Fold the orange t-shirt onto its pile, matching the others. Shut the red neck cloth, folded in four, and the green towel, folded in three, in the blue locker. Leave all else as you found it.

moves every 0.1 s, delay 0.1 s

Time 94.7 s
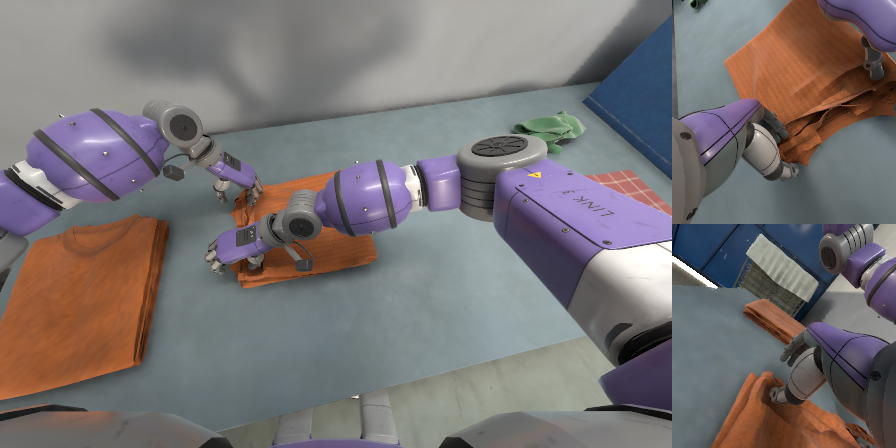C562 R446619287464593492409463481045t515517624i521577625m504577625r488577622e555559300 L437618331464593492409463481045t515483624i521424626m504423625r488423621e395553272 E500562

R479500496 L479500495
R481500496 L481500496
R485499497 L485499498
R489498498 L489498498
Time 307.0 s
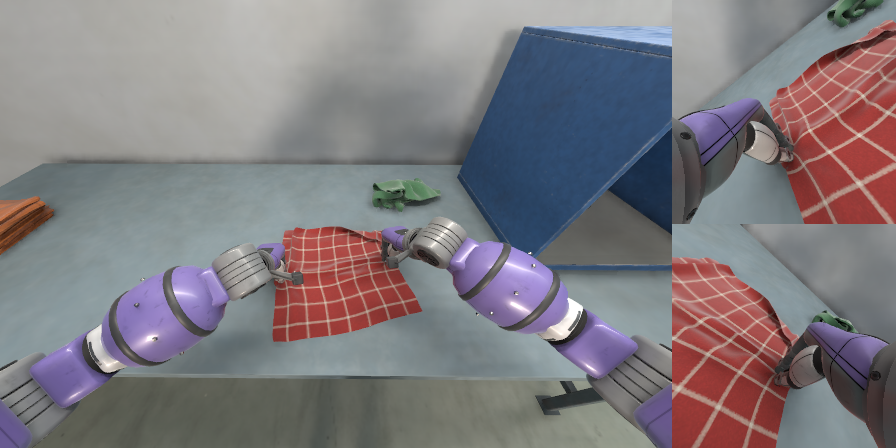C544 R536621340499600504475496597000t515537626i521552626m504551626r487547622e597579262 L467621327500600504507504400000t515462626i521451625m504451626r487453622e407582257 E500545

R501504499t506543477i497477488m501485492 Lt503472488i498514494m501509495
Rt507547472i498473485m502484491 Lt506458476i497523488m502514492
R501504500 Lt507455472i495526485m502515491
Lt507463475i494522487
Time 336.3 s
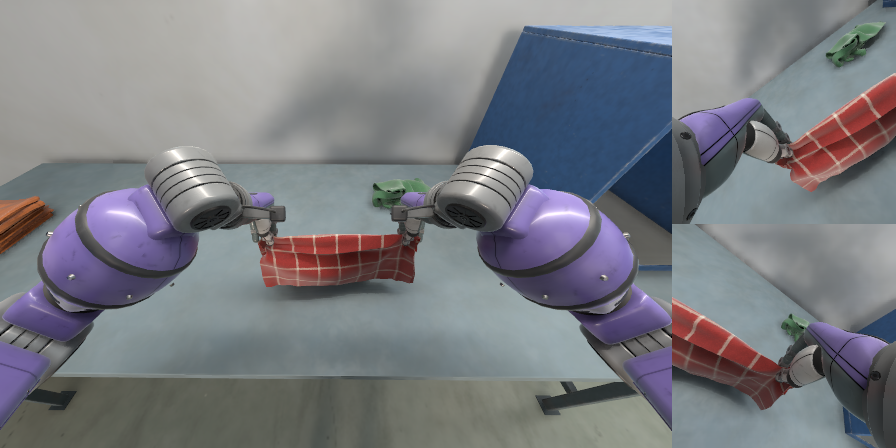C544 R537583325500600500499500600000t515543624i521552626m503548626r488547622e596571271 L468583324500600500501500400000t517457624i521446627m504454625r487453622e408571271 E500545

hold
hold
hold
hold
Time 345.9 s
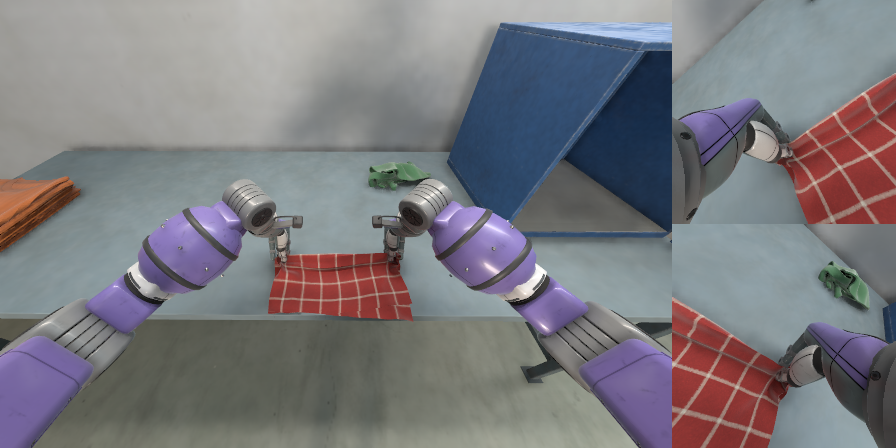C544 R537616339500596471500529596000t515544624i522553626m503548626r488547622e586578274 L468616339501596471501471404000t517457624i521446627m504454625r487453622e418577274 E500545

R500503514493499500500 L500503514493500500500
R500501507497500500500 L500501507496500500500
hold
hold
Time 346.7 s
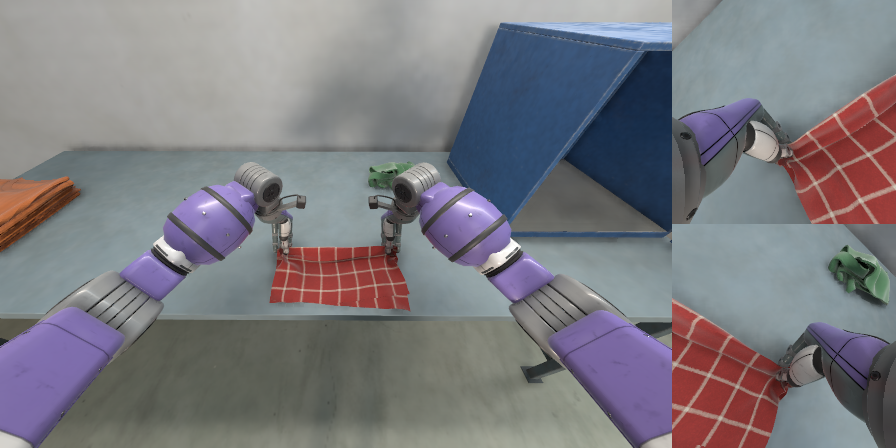C544 R537617345500591460500540591000t515544624i522553626m503548626r488547622e579574281 L468617345500591459501459409000t517457624i521446627m504454625r487453622e425573281 E500545

R500502503503499499500t502514492i499494496m501504498r499508500
R500502502t500486500i499514499m500516500r499526502
R500501501501500500500t499475500i499519500m500524500r500527501
R500500500t500471501i499521499m501522500r501518500
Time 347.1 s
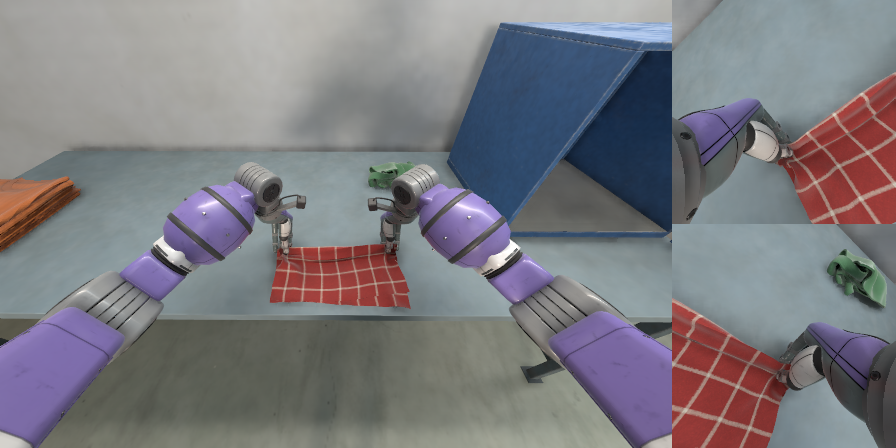C544 R537618346501593462499538593002t516541623i521559625m503557625r486563623e579575281 L468617345500591459501459409000t517457624i521446627m504454625r487453622e425574281 E500545

Rt500482501i500512500r501506498
Rt500494500i500503499m501505500
Rt500501500i500499500
Rm500499500r500501500
hold
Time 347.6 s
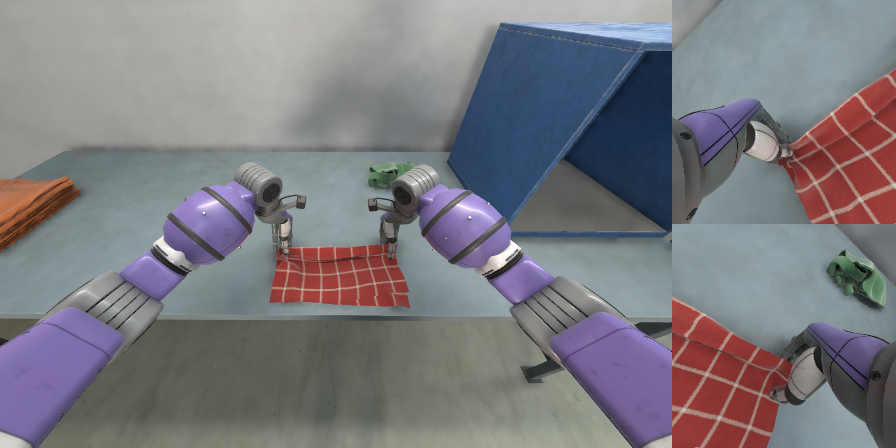C544 R537618346501593462499538593040t515519624i521574625m504574625r487574622e579575280 L468617345500591459501459409000t517457624i521446627m504454625r487453622e425574281 E500545

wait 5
R498493499504501500500t500494500i500506500m500506500r500506500
R497488498507501501500t500488500i500512500m500512500r500512500
R498491498505500501500t500488500i500512500m500512500r500512500
R499497499502500500500
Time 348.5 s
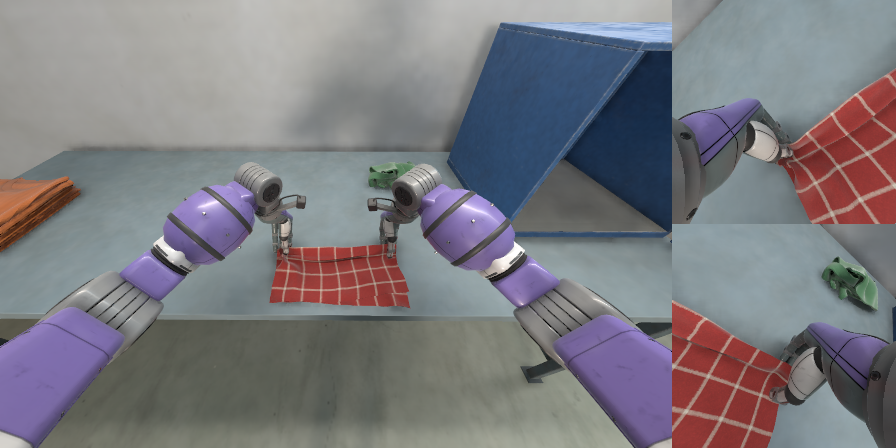C544 R536615346500595468500532595049t515515624i521580625m504579625r487580622e581575279 L468617345500591459501459409000t517457624i521446627m504454625r487453622e425574281 E500545

hold
hold
hold
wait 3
R500500498501500500500
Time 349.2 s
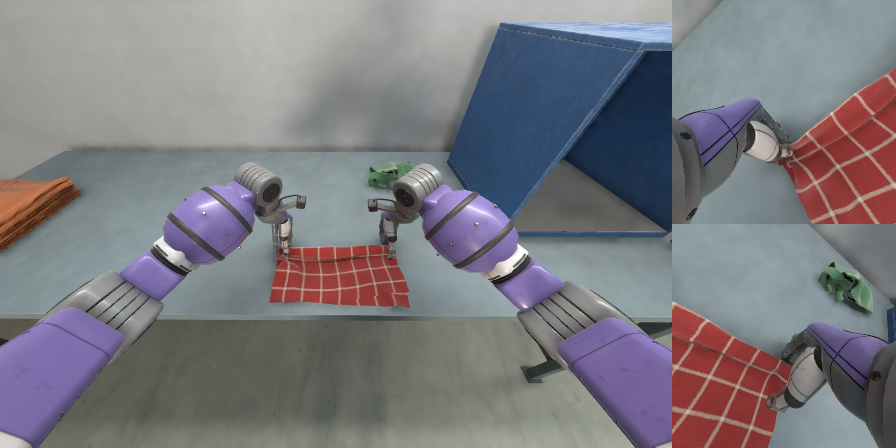C544 R536614346500595469500531595065t515507624i521587625m504587625r487588622e581575279 L468617345500591459501459409000t517457624i521446627m504454625r487453622e425574281 E500545

R499500496503500500500
R499501494506500500500
R499502492507500500500
R500503491507500500500
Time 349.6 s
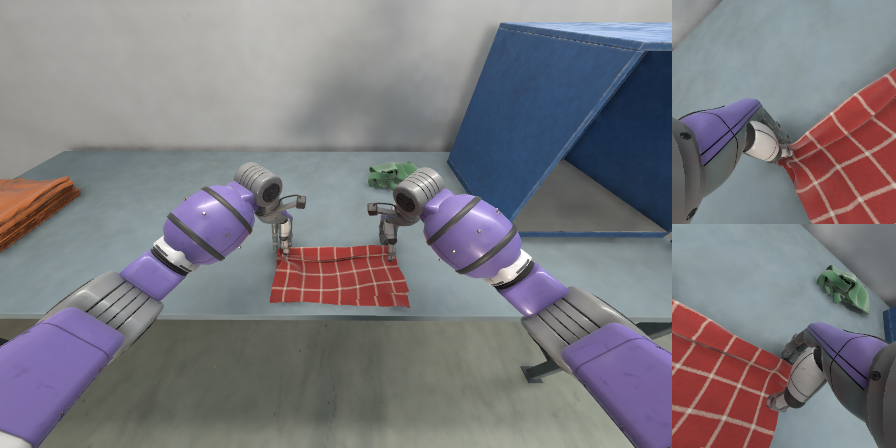C544 R536614344500597474500526597065t515507624i521587625m504587625r487588622e583577276 L468617345500591459501459409000t517457624i521446627m504454625r487453622e425574281 E500545

R500503492507500500500
R500504492507500500500
R500506492507500500500e510503488
R500506493507500500500
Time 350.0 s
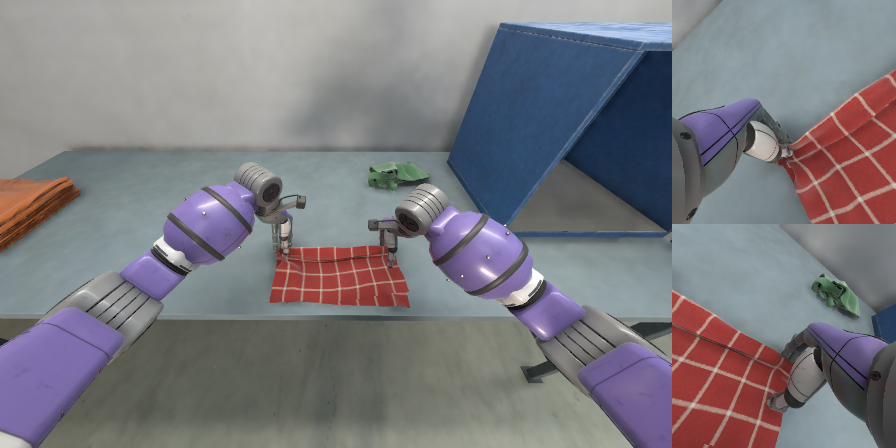C544 R535616341500599484500516599065t515507624i521587625m504587625r487588622e587580271 L468617345500591459501459409000t517457624i521446627m504454625r487453622e425574281 E500545

R500506494507500500500
R500507494506500500500
R500507494506500500500
R500506495505499500500
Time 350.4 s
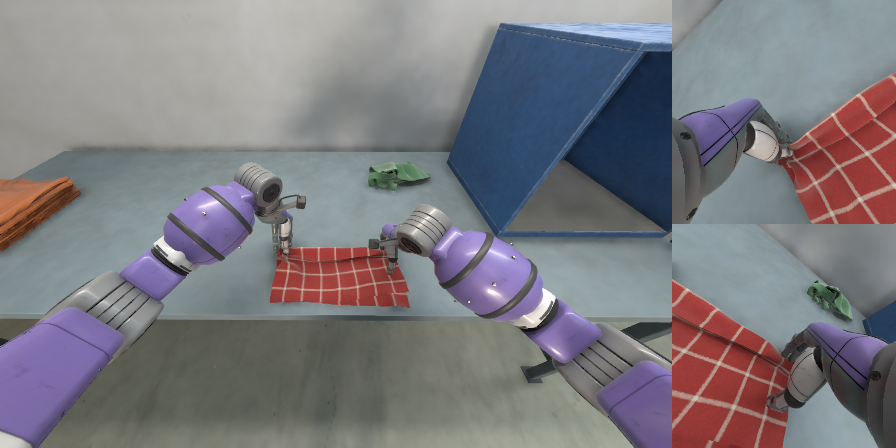C544 R535619339500600495500505600065t515507624i521587625m504587625r487588622e590581266 L468617345500591459501459409000t517457624i521446627m504454625r487453622e425574281 E500545

R500504497504499500500
R500502499502500500500
hold
hold
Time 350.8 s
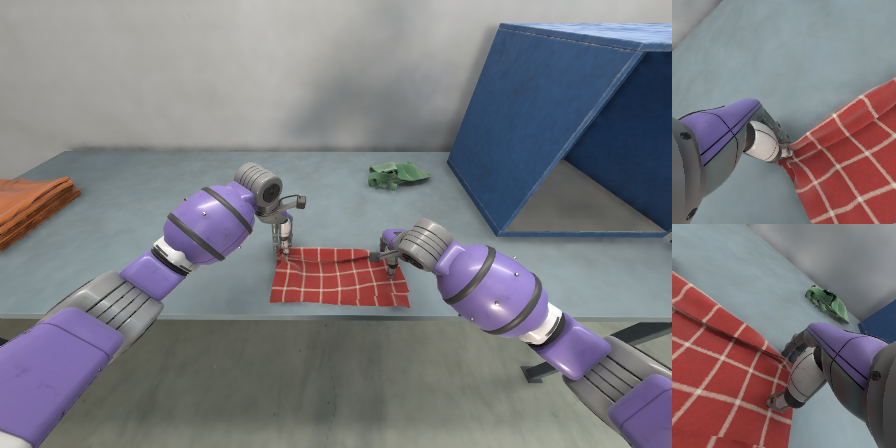C544 R535620338500600501499499600065t515507624i521587625m504587625r487588622e592583263 L468617345500591459501459409000t517457624i521446627m504454625r487453622e425574281 E500545

hold
R500501500
R500502500
R500503500m499501500
hold
R500502500
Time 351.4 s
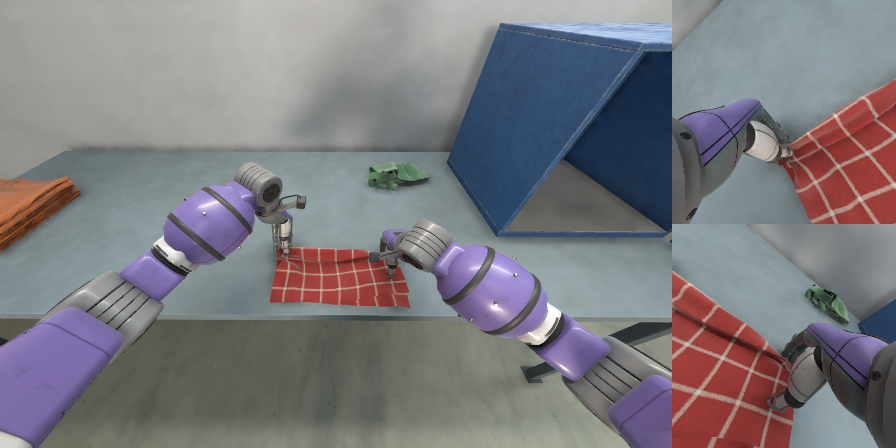C544 R535621338500600501500499600065t515507624i521587625m504587625r487588622e592583262 L468617345500591459501459409000t517457624i521446627m504454625r487453622e425574281 E500545

R500502500
Rm500501501
R500502500
Ri500499501
Rm500502501
R500503499t500500501
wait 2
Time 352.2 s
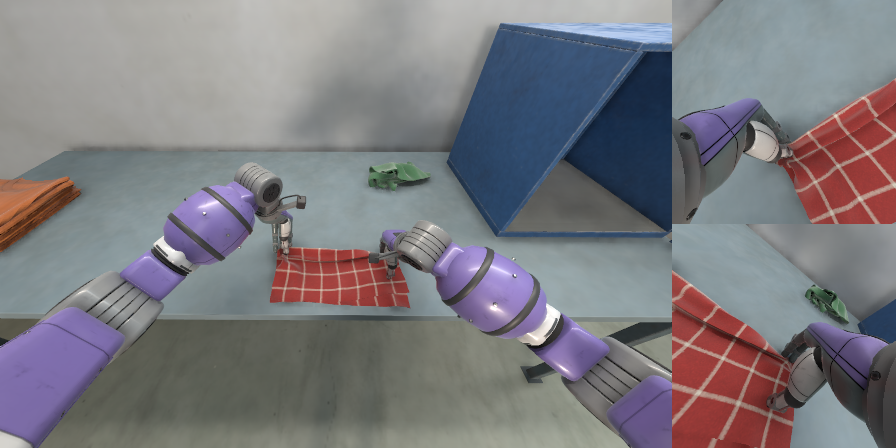C544 R535621338500600501500499600065t515507624i521587626m504586625r487588622e592583262 L468617345500591459501459409000t517457624i521446627m504454625r487453622e425574281 E500545

Rt500499500i500498499
Rt500503500i500501500m500499500r500496500
R500503498t500501500i500502500m500501500r500498500
R500503494t500494501i500508501m500507500r500505501
R500503491t500486500i500509500m500514500r500513500
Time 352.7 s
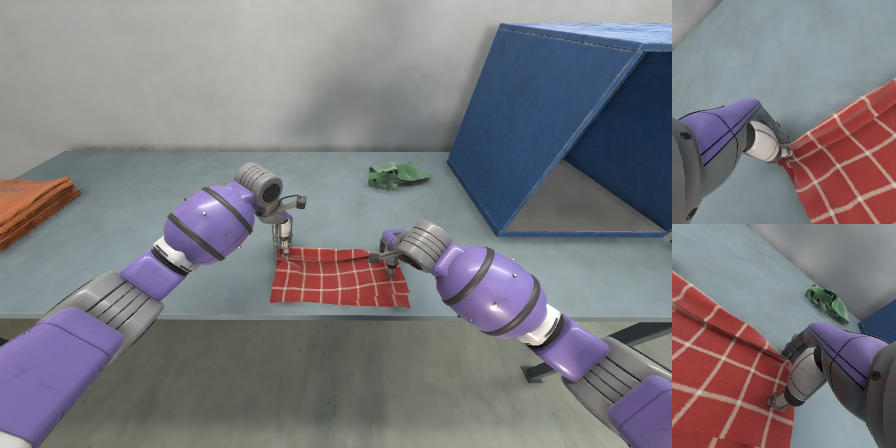C544 R535621337500600501500499600065t515508625i521589626m504587626r487585622e592583262 L468617345500591459501459409000t517457624i521446627m504454625r487453622e425574281 E500545

R501503490t500483499i500511499m500514500r500514499
R501503492t501486498i500508499m501512500r500512499
Rt501490497m501509499
Rt501492498m500508499r500503500
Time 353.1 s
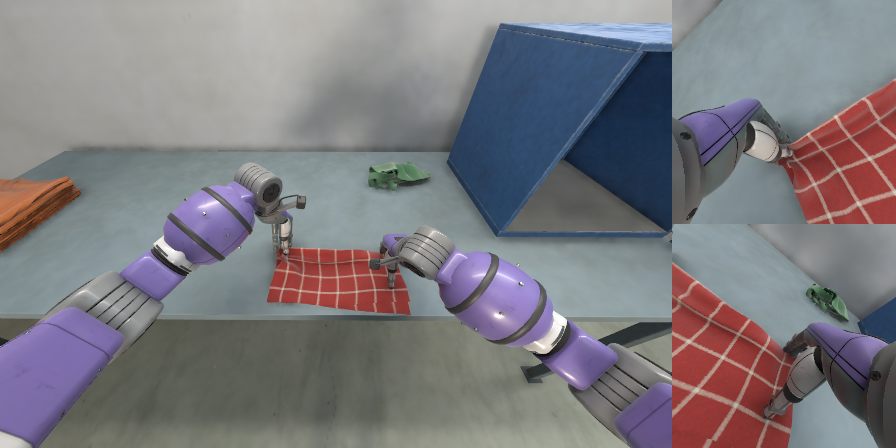C544 R535621334500600501500499600092t515494625i521601625m504600626r487600621e593583260 L468617345500591459501459409000t517457624i521446627m504454625r487453622e425574281 E500545

Rt500498499
R500502500t500502501m500502500
hold
Rt500503501m500499500
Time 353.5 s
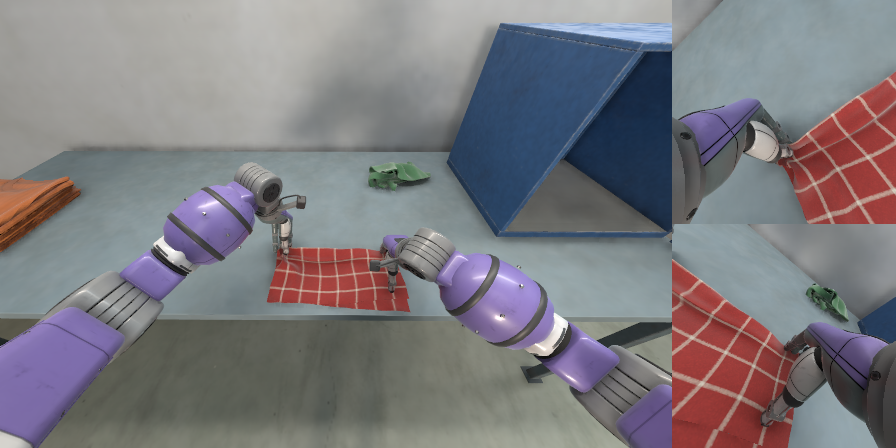C544 R535621334500600501500499600096t515488623i521603625m504607625r487603622e593584260 L468617345500591459501459409000t517457624i521446627m504454625r487453622e425574281 E500545

Rt499503501m500498501
Rt500508502i500496501m500496501r500496500
Rt500520504i500488503m500490501r500494500
Rt500521504i500488503m500490501
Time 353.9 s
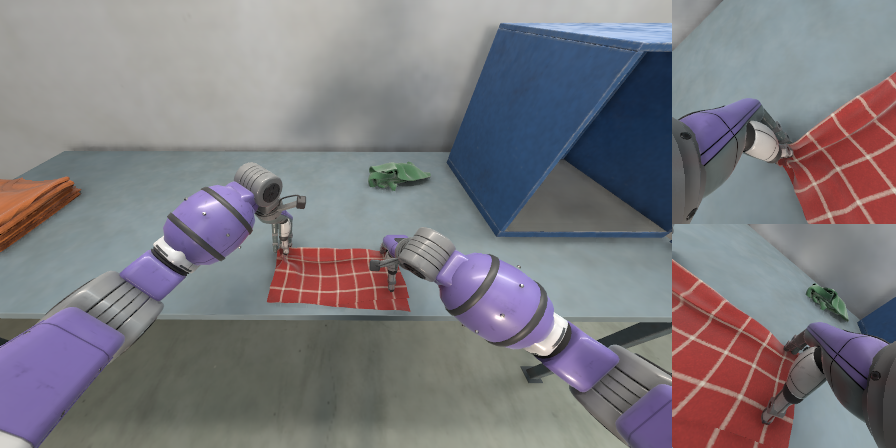C544 R535621334500600501500499600096t515491624i521601626m504605625r487601621e593583260 L468617345500591459501459409000t517457624i521446627m504454625r487453622e425574281 E500545

Rt500513502i500493501r500496500
Rt501504500i500499499m500498500r500497500
Rt501497500i500502499m500501500
Rt501495499i500504498
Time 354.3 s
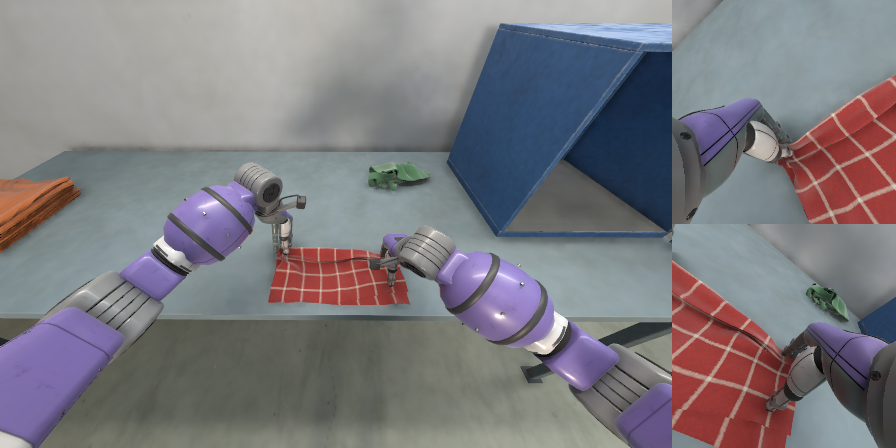C544 R535621334500600501500499600076t515503626i521591628m504596626r487596621e593583260 L468617345500591459501459409000t517457624i521446627m504454625r487453622e425574281 E500545

Rt501495499i500505498r500499500
Rt500495499i500506498m500501500
Ri500506498
Rt500497500i500506498
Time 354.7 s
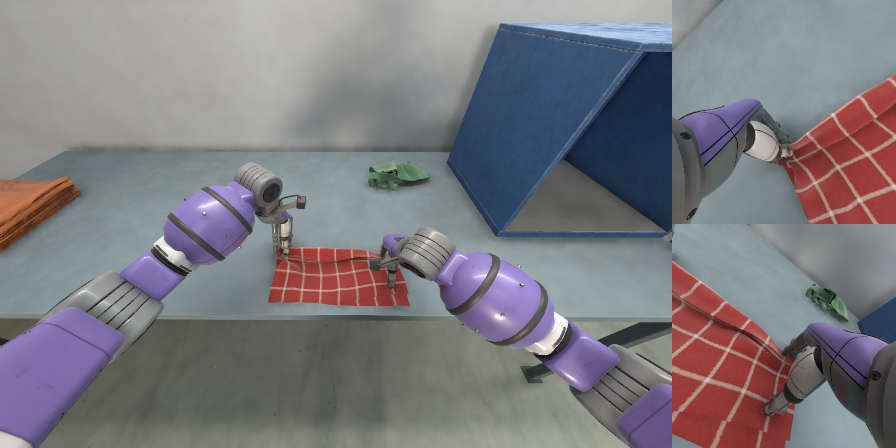C544 R535621334500600501499499600083t515497625i521592628m504598626r487594621e593583260 L468617345500591459501459409000t517457624i521446627m504454625r487453622e425574281 E500545

Rt500498500i500505498m500501500
Ri500505498
Ri500505498
Rt501499500i500505498
R501495500 L500501502501500500500t504463477i497526487m501509494r500498500
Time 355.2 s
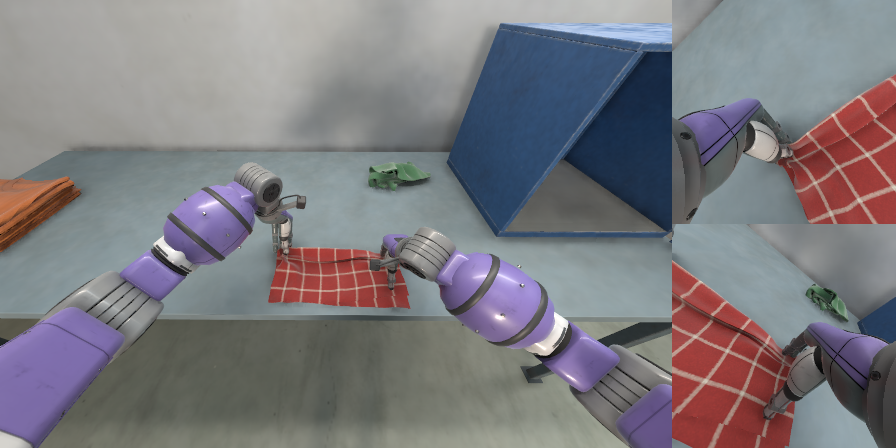C544 R535621334500600501499499600086t514495625i520593628m504599626r487594621e593583260 L468617345500591459501459409000t517457624i521446627m504454625r487453622e425574281 E500545

R501479501499500500500 L500504505503501500500t501485492i499506497m500494499r500488501
R500473502499500501500t500497499i501509498m500504500r500508500 L500504506504501500500t499514500i499488499m500479501r500479501
R500485501 Lt498525501i499481499m500474502r500479500
Rt500497499r500507500 Lt498529501i499480498m500477501r501487499
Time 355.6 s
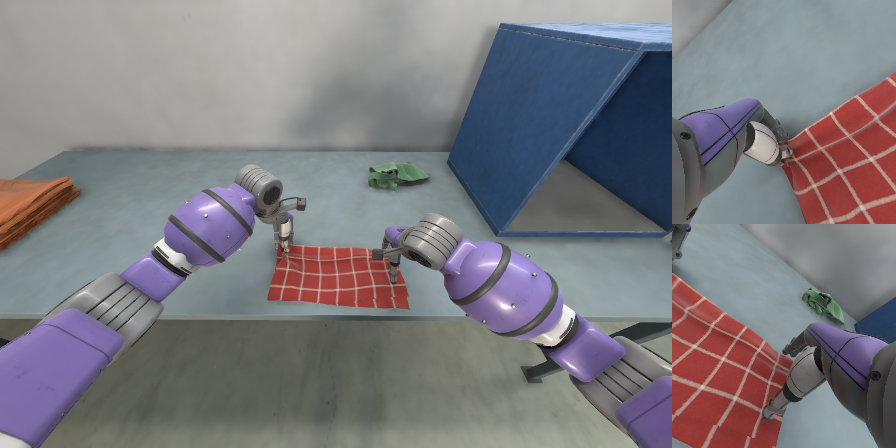C544 R535613334499600500500500600091t515493625i521597627m504601626r487598622e594582262 L468618347500593463500463407002t516459623i521441626m504442625r487438623e425574280 E500545

R500500500i500503499 L500501500t499517500i500488499r501491499
Rr500501500 Lt500505500i500497500m500496500
Lr500496500
Lt500499500m500501500
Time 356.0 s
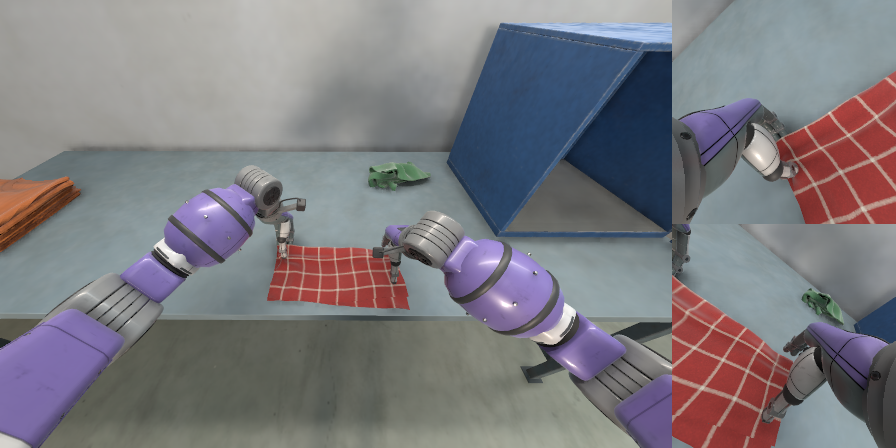C544 R535613334499600500500500600095t515491624i521600626m504603626r487603622e594581263 L468618347500593463500463407042t515482624i521425625m504425625r488426622e425574280 E500545

Lt500499500
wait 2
R501496503 L500501501503500500500
R501491506500500499500 L500502503507500500500
R502486510 L499503507511499500500
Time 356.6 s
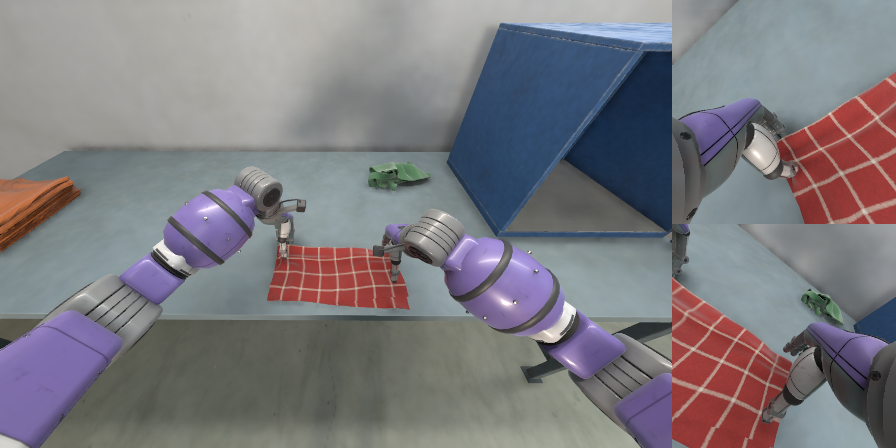C544 R536612335499600500500500600095t515491624i521600626m504603626r487603622e593581263 L468619347500594466500466406039t515481624i521426626m504426625r488425622e424574280 E500545

R502484514 L499503511514499500500
R503485516 L500503514513500500500
R503488517 L500501517510500500500
R503489519 L499501521509500500500
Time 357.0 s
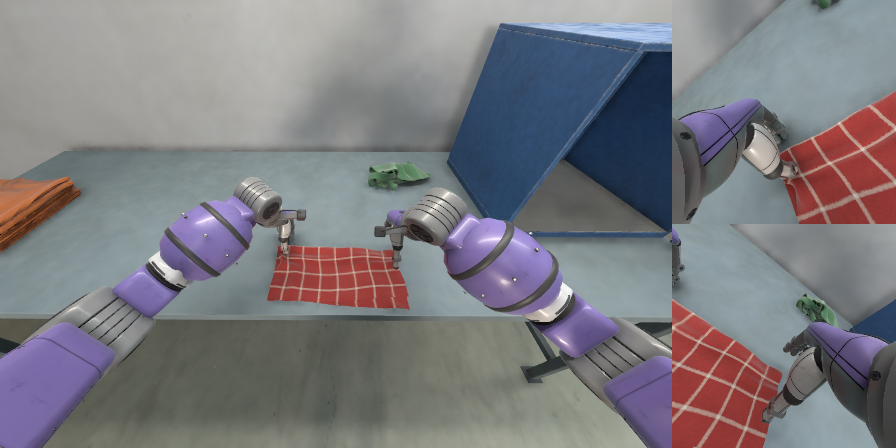C544 R537606341500600500500500600095t515491624i521600626m504603626r487603622e592579268 L467620353500599483500483401039t515481624i521426626m504426625r488425622e422577277 E500545

R502492519 L500500521508500500500
R503494518 L500497518506500500500
R503496516 L499492514505500500500
R502497515 L499484510505500500500e497493505
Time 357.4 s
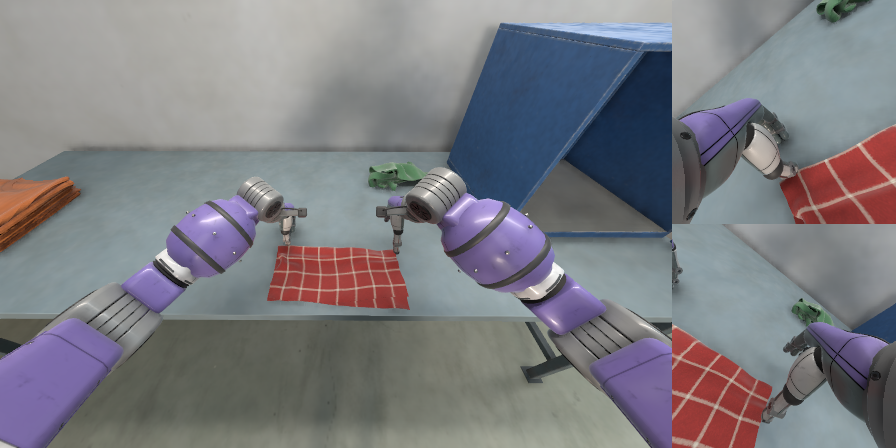C544 R538603349500600499499501600095t515491624i521600626m504603626r487603622e589576272 L467619361500600493500493400039t515481624i521426626m504426625r488425622e424577278 E500545

R502497514 L500478508504500500500
R502498511 L500479505503500500500
R501499508 L500482503503500500500
L500491500
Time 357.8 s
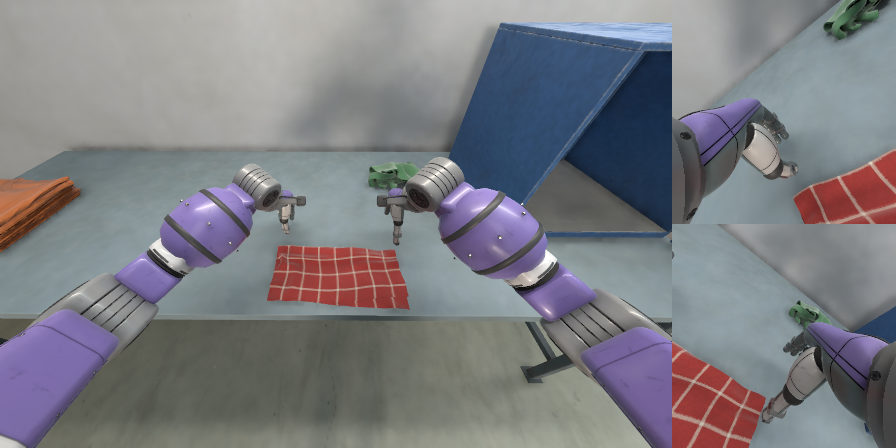C544 R539602354500600500500500600095t515491624i521600626m504603626r487603622e587575275 L467611365500600499500499400039t515481624i521426626m504426625r488425622e423574280 E500545

L500497500
hold
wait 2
B500498504
B500494510
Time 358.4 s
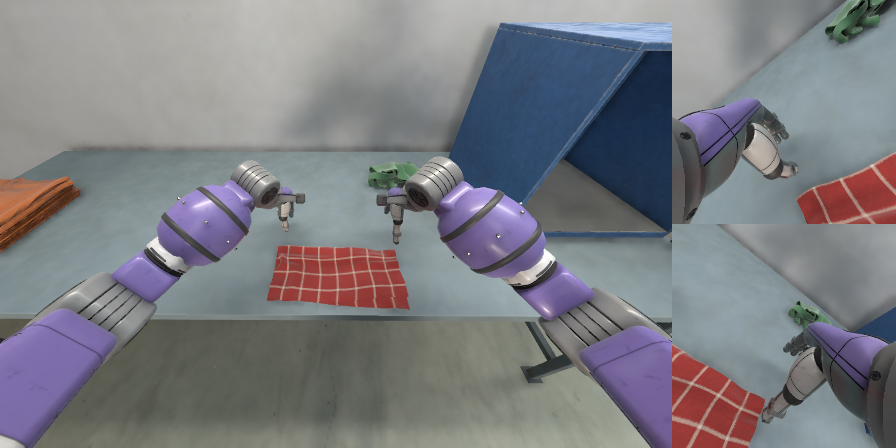C544 R538602354500600500500500600095t515491624i521600626m504603626r487603622e587575276 L467609365500600500500500400039t515481624i521426626m504426625r488425622e423573280 E500545

B500489518
B500484525
B500480532
B500477538
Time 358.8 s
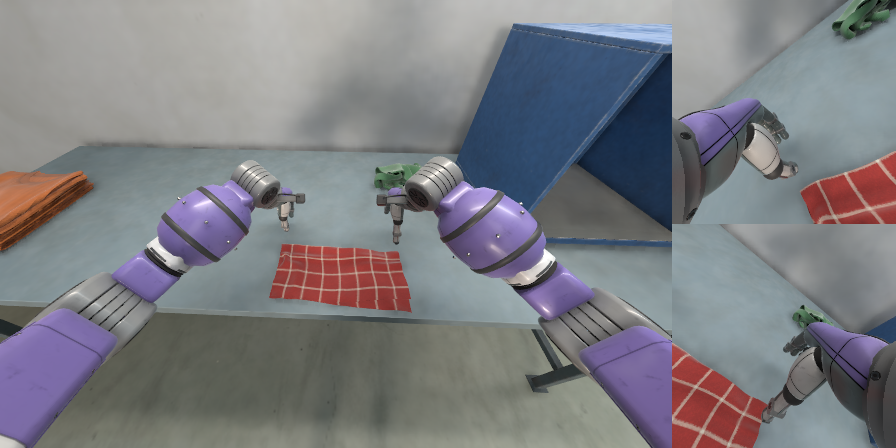C544 R539602354500600500500500600095t515491624i521600626m504603626r487603622e587575276 L467609365500600500500500400039t515481624i521426626m504426625r488425622e423573280 E500545

B501473545
B501470550
B502468554
B502466557
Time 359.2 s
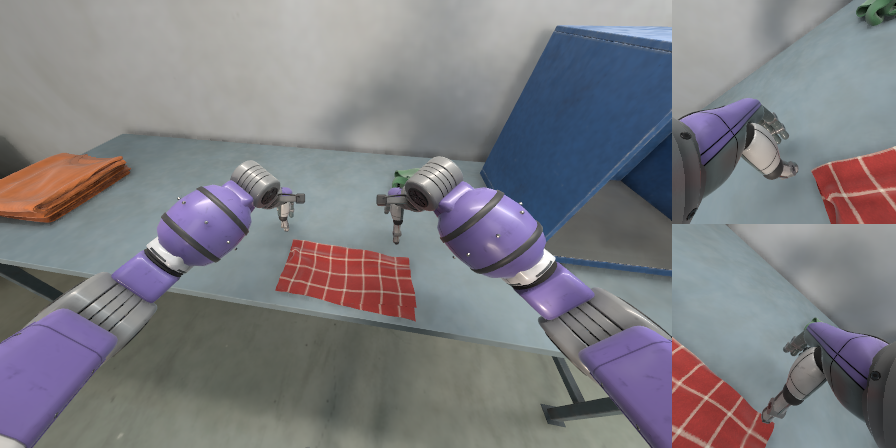C544 R539602354500600500500500600095t515491624i521600626m504603626r487603622e587574276 L467609365500600500500500400039t515481624i521426626m504426625r488425622e423573280 E500545

B502464560
B502463562
B502462564
B502462564
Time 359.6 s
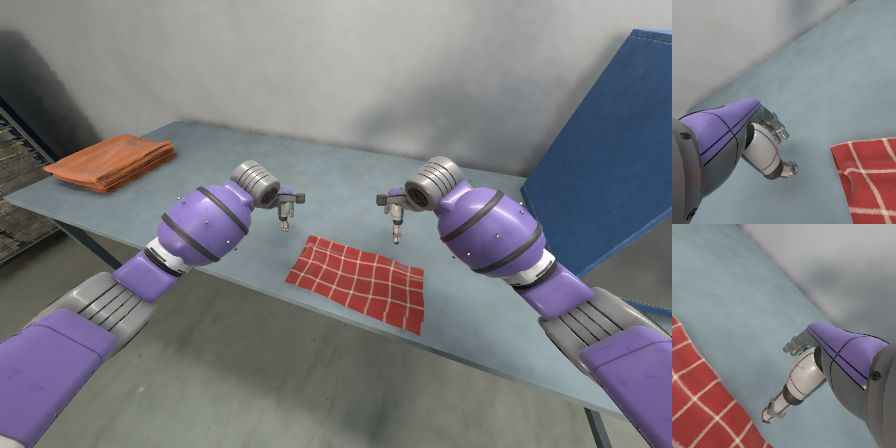C544 R539602354500600500500500600095t515491624i521600626m504603626r487603622e587575276 L467609365500600500500500400039t515481624i521426626m504426625r488425622e423573280 E500545

B502463561
B502464560
B501466557
B501467554
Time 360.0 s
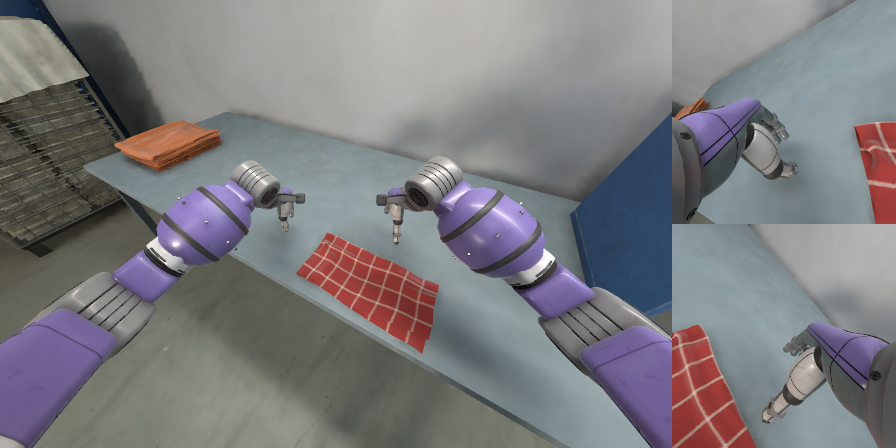C544 R538602354500600500500500600095t515491624i521600626m504603626r487603622e587574276 L467609365500600500500500400039t515481624i521426626m504426625r488425622e423573280 E500545

B501470548
B501473546
B501477539
B501481533
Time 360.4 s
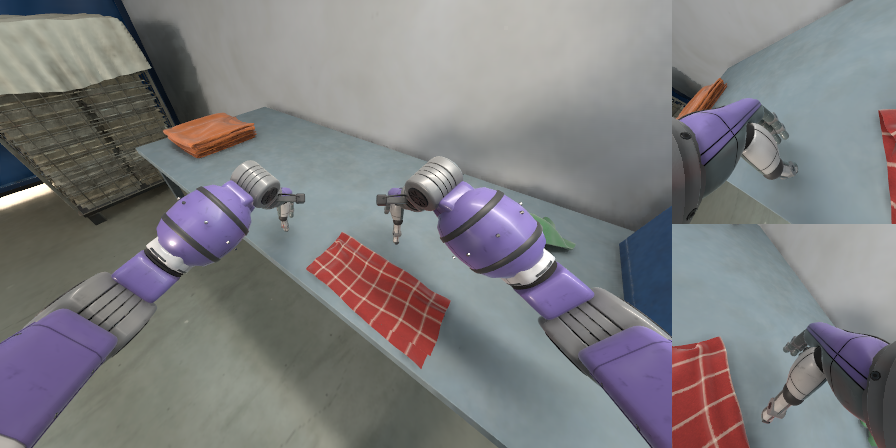C544 R538602354500600500500500600095t515491624i521600626m504603626r487603622e587574276 L467609365500600500500500400039t515481624i521426626m504426625r488425622e422573280 E500545

B500485525
B500489519
B500493511
hold
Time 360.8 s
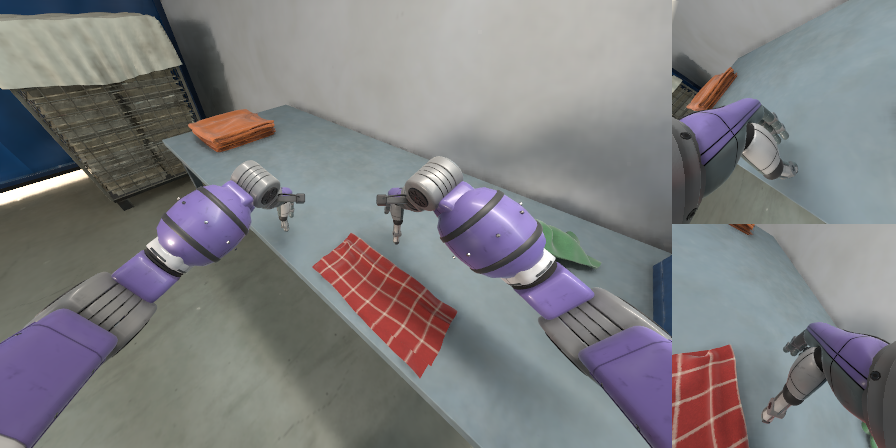C544 R538602354500600500500500600095t515491624i521600626m504603626r487603622e587574276 L467609365500600500500500400039t515481624i521426626m504426625r488425622e423573280 E500545

hold
hold
hold
hold
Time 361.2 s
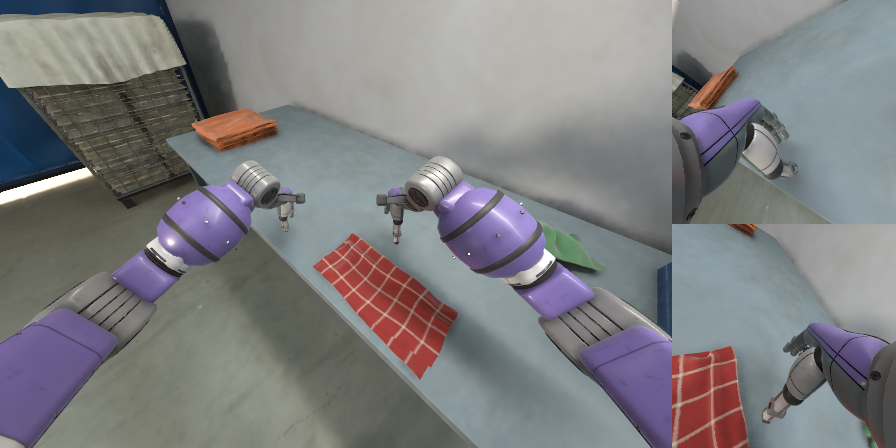C544 R539602354500600500500500600095t515491624i521600626m504603626r487603622e587575276 L467609365500600500500500400039t515481624i521426626m504426625r488425622e423573280 E500545

R501500499500497500500t500505500i500501499m500498499r500497500 L504497491500498500500
R501500498500494500500t500511500i500495499m500492499r500491500 L509494481500495500500
R502500495500490500500t500513500i500493499m500489500r500488500 L515491470500492500500
R503500493500487500500t500513500i500494499m500487500r500488500 L519489463500490500500
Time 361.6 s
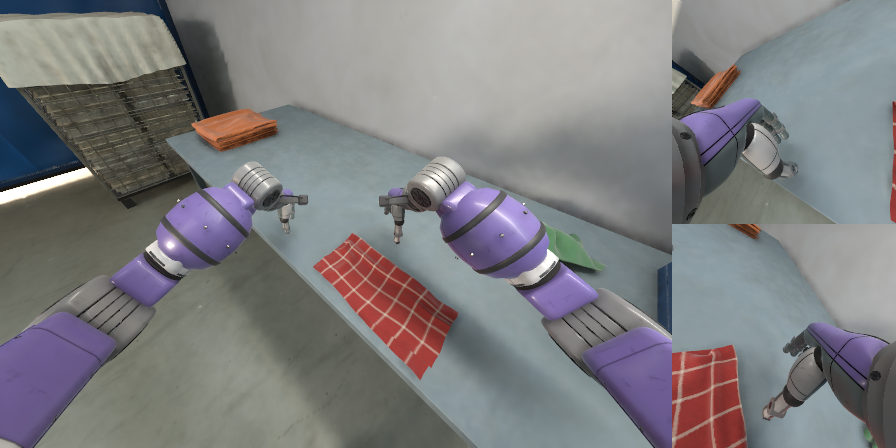C544 R539602354500600500495500600088t515496624i521598627m504600625r487599622e588574275 L469608361500600500504500400039t515481624i521426626m504426625r488425622e423574279 E500545

R503500492500486501500t500514500i500492499m500487500r500488500 L522490461500489500500
R502500490500485501500t500514500i500489500m500488500r500488500 L525491461499488500500
R501500489500485500500t500511500i500488500m500488500r500488500 L526493464499488500500
R501500489500486500500t500503500i500488500m500494500r500495500 L527494465499488500500e522508502
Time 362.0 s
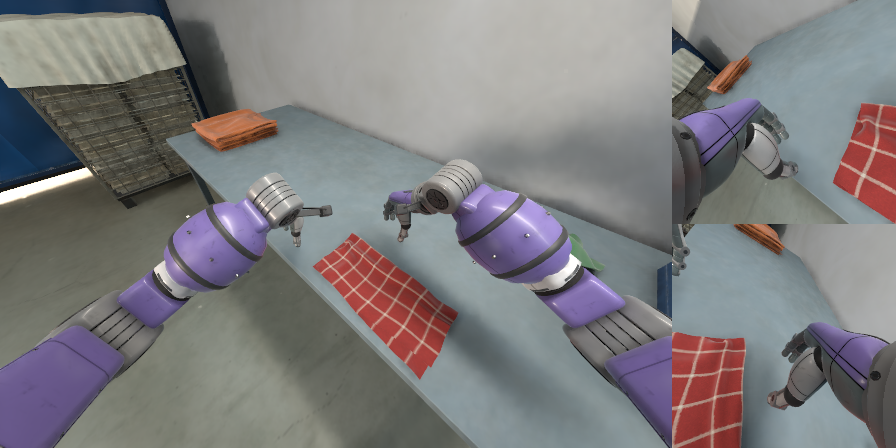C544 R540602351500600500475500597057t515513624i521587625m504584625r487584622e593573272 L478604345500600501520501402039t515481624i521426626m504426625r488425622e426579276 E500545

R501500488500486500500t500502500i500495500m500495500r500495500 L529496467499489501500
R501500488500486500500t500502500i500495500m500497500 L531497470500489500500e527503507
R500500487499487501500t500503500i500498500m500498500 L532498473500490499500e511477525
R499500488498489502500t501515497i500491498m500495499 L529500477500491498500e499451540
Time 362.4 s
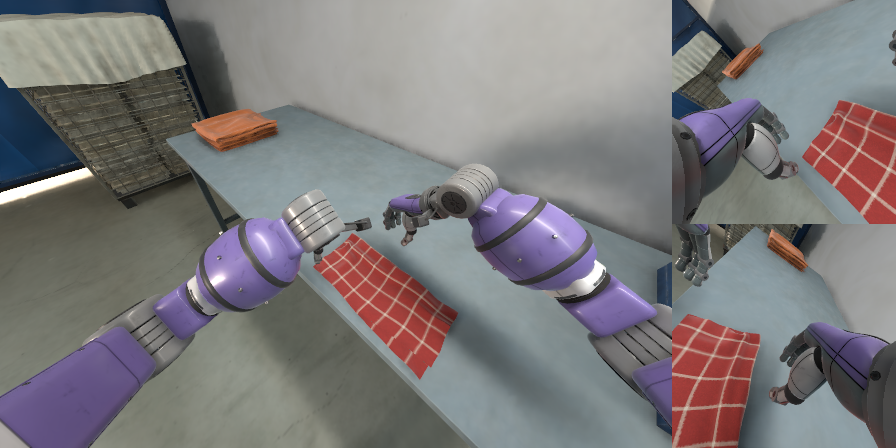C544 R540602345500600500455500589043t515518624i521577625m504576625r487576622e598572269 L490602331501600501536500407039t515481624i521426626m504426625r488425622e436583277 E500545

R499501487498490503500t500502500i500498500m500499500 L527502478500490498500e506444540
R498503481497488504500t500498500 L534503475501489497500e525449534
R499504477497486504500i500503501 L540503472502487496500e540456528
R498506478497486504500 L539506473502487496500e545468518
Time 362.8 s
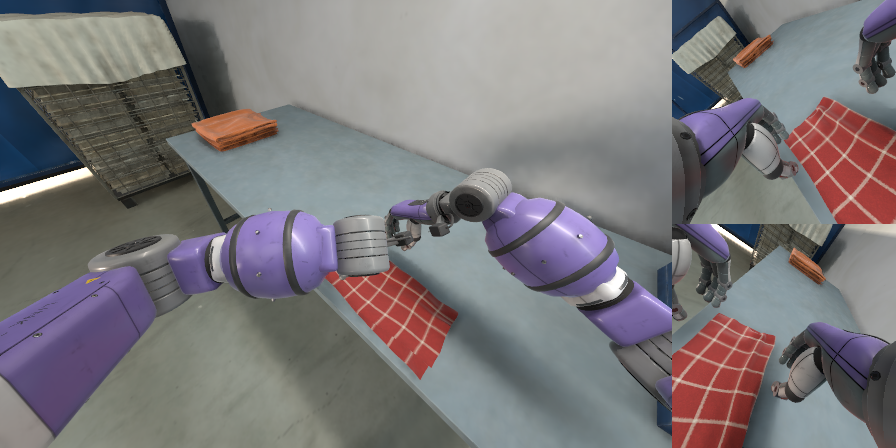C544 R540602339497600497440500580034t515524624i521572625m504573625r487575622e602571265 L504602320504600503550501413039t515481624i521426626m504426625r488425622e440562293 E500545

R498509482497487504500i500501500 L533509477501487496500e543481509
R498515490497488503500 L522515485501489497500e532496501
R500522496498490502500 L513521491501491499500e521507497
R500526499500493502500 L506525495501494500500e513512495
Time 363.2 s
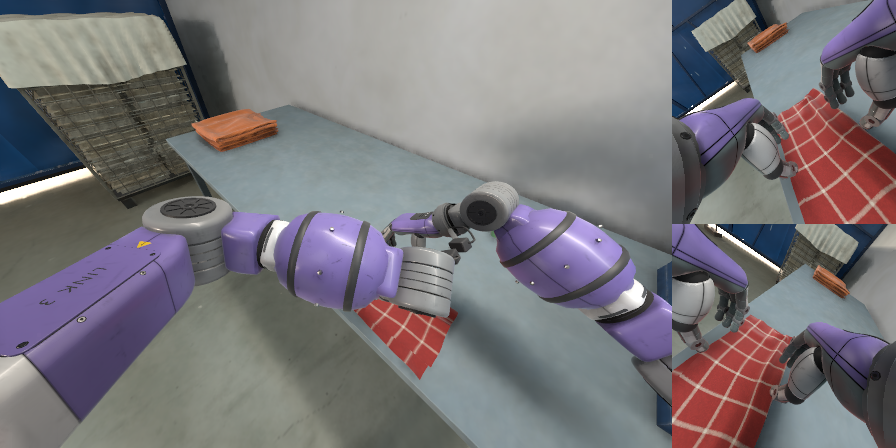C544 R538606331493599492425500566039t515520624i521574625m504574625r487575622e604571262 L518607311508599508565501424039t515481624i521426626m504426625r488425622e457554298 E500545

R500524499500496501500 L502523497501496500500e507512495
R500513499 L501513499
R500504500 L500504500
hold
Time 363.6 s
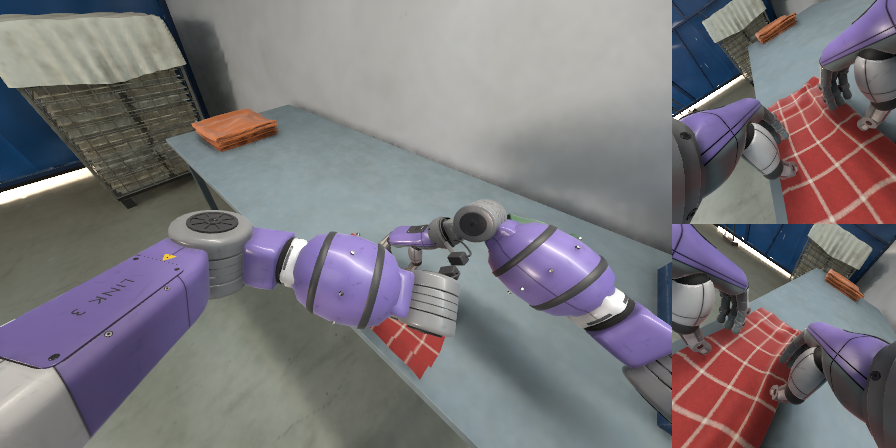C544 R538615330491599491421499561039t515520624i521574625m504574625r487575622e603574260 L520615309507599510570502429039t515481624i521426626m504426625r488425622e461558296 E500545

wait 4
R499499501
hold
hold
R499505499501500501500 L498504499
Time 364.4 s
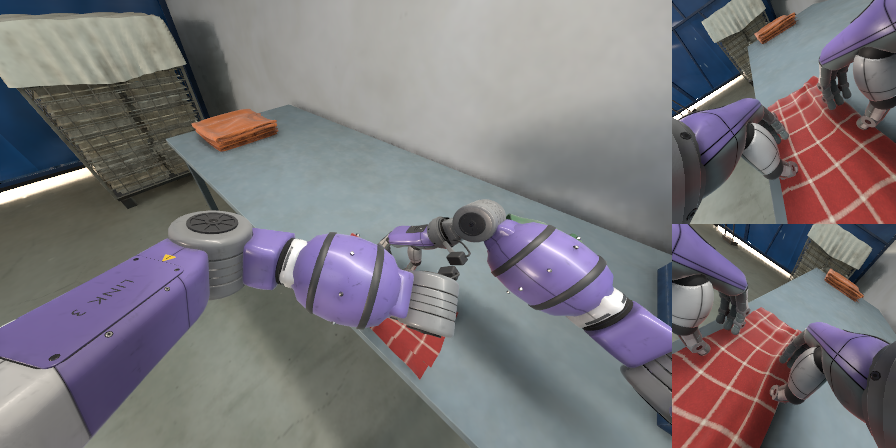C544 R538615331492599491421499561039t515520624i521574625m504574625r487575622e603574261 L520615309507599510570502429039t515481624i521426626m504426625r488425622e461558296 E500545

R497509498 L496508499
R498511499 L497510499
R499510500 L499510500500501500500
R500507500500501500500
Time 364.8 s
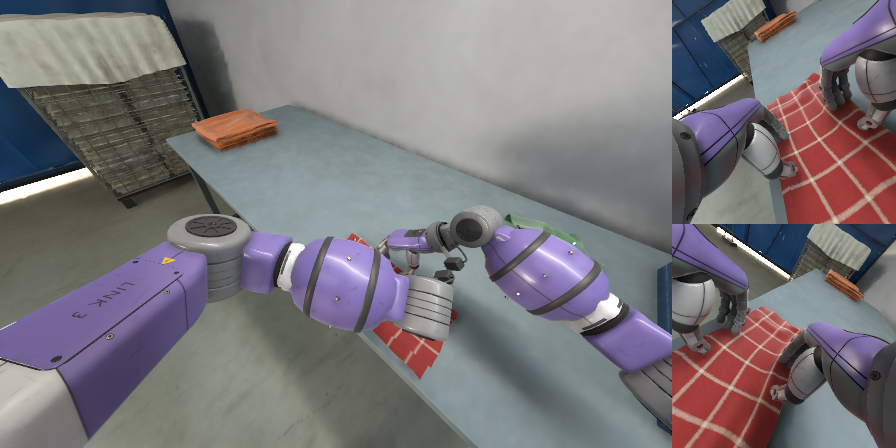C544 R538618330491599492421498561039t515520624i521574625m504574625r487575622e603575260 L519618309507599510570502429039t515481624i521426626m504426625r488425622e460559295 E500545

L500502500
hold
hold
R500501500 L500501500
R500502500
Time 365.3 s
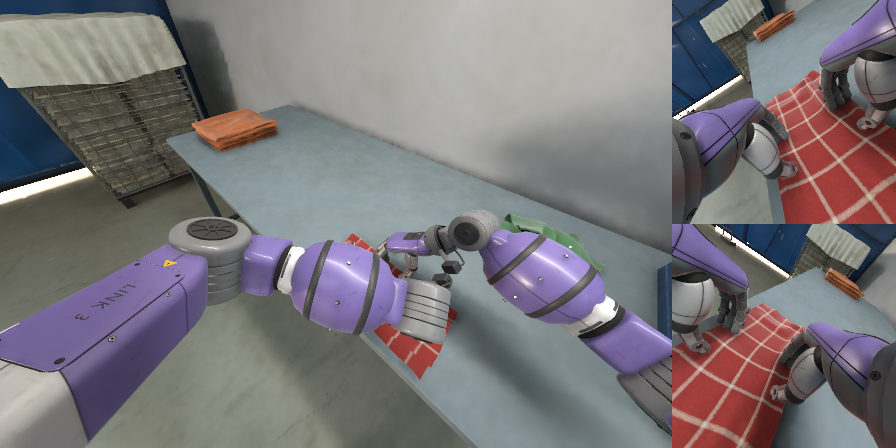C544 R537620330491599492421498562039t515520624i521574625m504574625r487575622e602576259 L519620309507599510569502428039t515481624i521426626m504426625r488425622e460560295 E500545

R499504499 L500502500
R499504499
R500504500 L500501500
R500505499 L500501500
